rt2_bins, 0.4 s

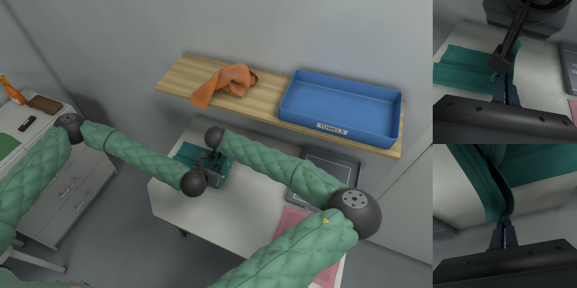R 841 -221 159, 55 -6 -83, 15 99 3, 6. L 695 -198 161, 73 -9 -67, -15 -99 -3, 4. Base. Camera 170 -420 1072, 57 22 -79, 27 -96 -7

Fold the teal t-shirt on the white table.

0 135 168 129 126 127 128 239 134 168 129 126 128 127 240 128 128 128
